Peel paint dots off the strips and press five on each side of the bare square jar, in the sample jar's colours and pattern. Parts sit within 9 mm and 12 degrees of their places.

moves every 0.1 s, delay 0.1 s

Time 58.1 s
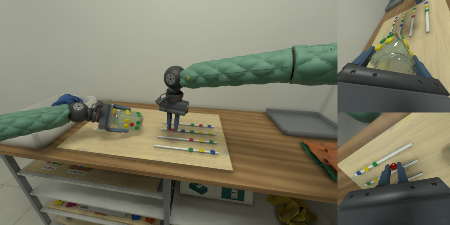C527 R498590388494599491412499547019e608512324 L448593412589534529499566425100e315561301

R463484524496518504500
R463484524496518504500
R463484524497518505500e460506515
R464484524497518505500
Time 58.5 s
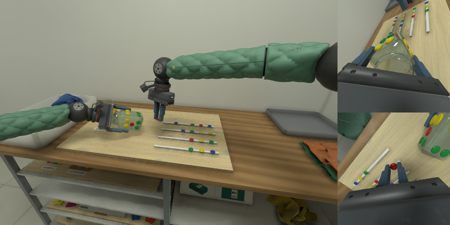C527 R480583399485598487429498571019e591514331 L448593411589534529499566425100e316561301

R464484524497518505500
R462486523496518505500
R462487522496518504500
R464494518496518504500e460512510
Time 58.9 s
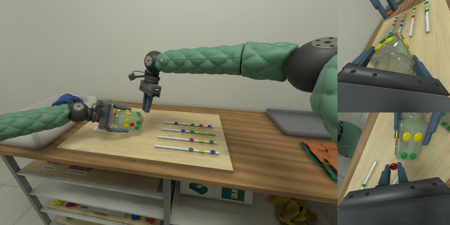C527 R467578408476596486447499585019e580515334 L448593411589534529499566425100e316561301

R469503512497517505500e468513509
R478512505498514504500
R485518500498510503500
R491516498
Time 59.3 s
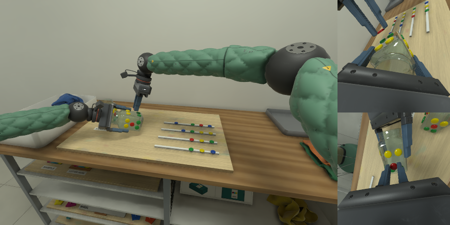C527 R455581413469594488467501594019e570517337 L448593411589534529499566425100e316560301

R495511498
R498504498
hold
hold
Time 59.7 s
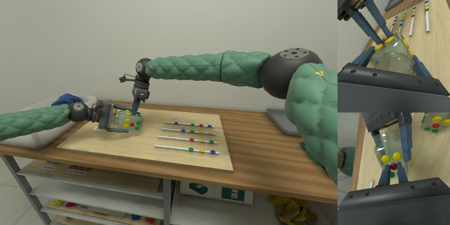C527 R453585413468594488469501595019e569520338 L448593411589535529498566425100e316561301

hold
R501500498500501500510
R500500498500501500508
hold
hold
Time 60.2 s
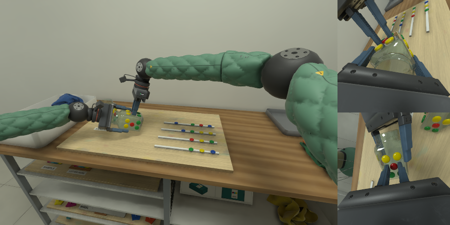C527 R453585413467594488470502595028e569520338 L448593411589535529498566425100e316560301

R502496498
R505488499500499500500
R512481501501496499500
R520477502503491498500
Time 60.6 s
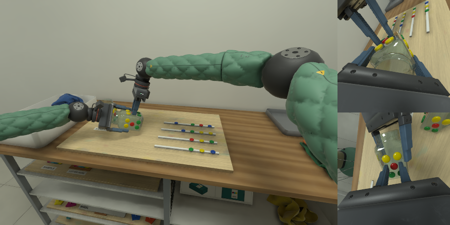C527 R454583413468594488469502595027e569520337 L448593411589534529499566425100e316560301

R529483501504487497504 L501497498506502502500
R538495500504484496500e512502499 L501497498516506505500
R546506499504482496500e518507500 L501498499528511509500
R549511498504482496500e521507499 L500498499539515512500
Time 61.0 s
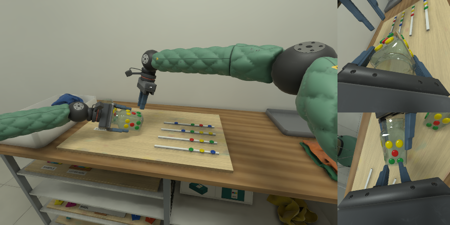C527 R465578414473596488454499589028e575517336 L448593411589534529494573432100e316561301

R550512498504482496500e523509498 L500498498545517514500
R549511497504482495500 L500497498548518515500
R549511496504482495500 L500497498548518516500
R549510497505483495500 L500497499548518515500
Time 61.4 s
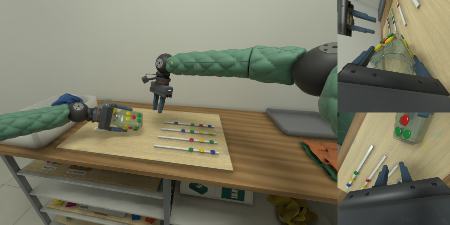C527 R484583413482598487433497574031e587517333 L448593411590534529468594489100e315561301

R549510498505483495500 L501497499543516513500
R549510498504483495500e523506494 L501497498535513511500
R549512498504482496500e523507494 L501497498523509508500
R548513498504482496500e523508494 L500497498511504504500
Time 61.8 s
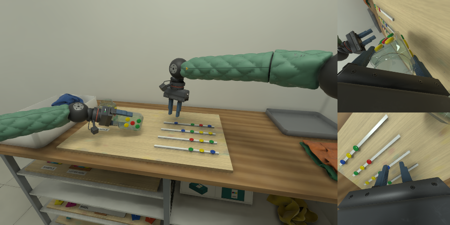C527 R507589413493599491415498552031e603519328 L448593411589534529455570555100e315561301

R544520498504482495500e520512496
R536529499504483495500e515517499
R525536499504484496500e509520502 L501498499
R515537499504485497500e503520505
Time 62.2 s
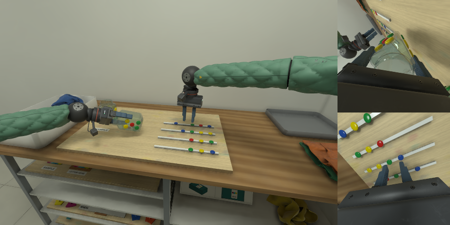C527 R522597413499600495405501532031e611521326 L448593411589534529455566560100e315561301

R507529499503490498500
R503519499
R501511499500499499500
R500503499
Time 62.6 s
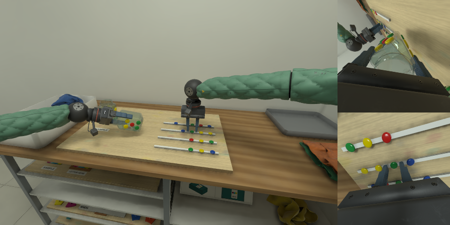C527 R526610413503600499402503518031e613527326 L448593411589534529455567559100e315561301

hold
hold
R500500498500500500469
hold
hold
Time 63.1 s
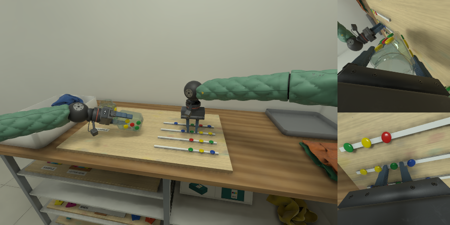C527 R526611413504600499402504517031e613527327 L448593411589534529455567559100e315561301

hold
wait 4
R498490499500500501500
R492481499500498502500
R475472498500495504500
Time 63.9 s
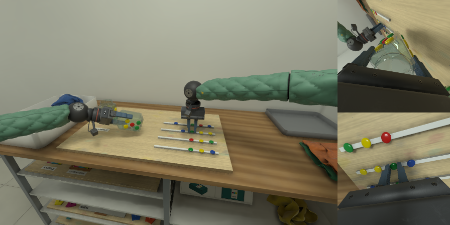C527 R525609413503600499401503517019e613526327 L448593411589535529455567559100e315561301

R458472497499491507500
R447474498499489509500e471508515
R443476499499488510500e468510516
R443477499500488511500e467511516
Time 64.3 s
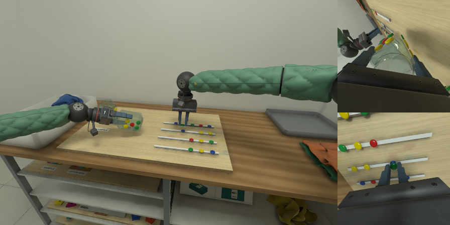C527 R508599413493600498400494504019e604526331 L448593411589534529455567559100e315561301

R443477498500487511500e466513516
R442477497499487511500e463514516
R442477497499488510500
R444479497499488510500
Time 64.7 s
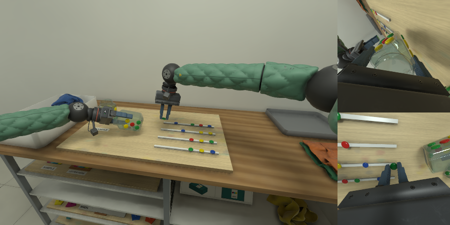C527 R487591413481598495403481488019e595528334 L448593411589534529455567560100e315561301

R446481497499488510500
R457491496500490508500
R469502496500493506500
R483507496500497504500
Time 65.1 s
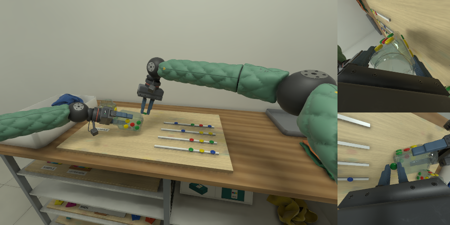C527 R464585412469595489410468472019e581535340 L448593411589534529455567559100e316561301

R492508497500499502500
R498505497
hold
hold
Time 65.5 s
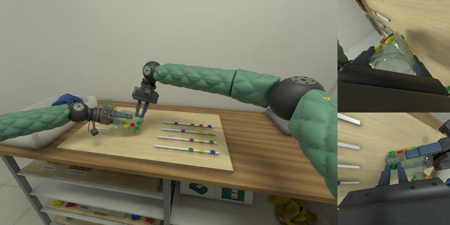C527 R460588411467594488411465471019e580537340 L448594411589535529454566559100e316561301

hold
R500500499500500500510
R500500499500500500508
hold
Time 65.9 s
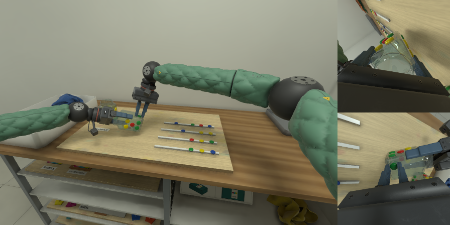C527 R460588411468594488411465471028e580537340 L448593411589535529454566559100e316561301

R500499498
R502494498e493500501
R506485499e494494500
R515478498500502498500
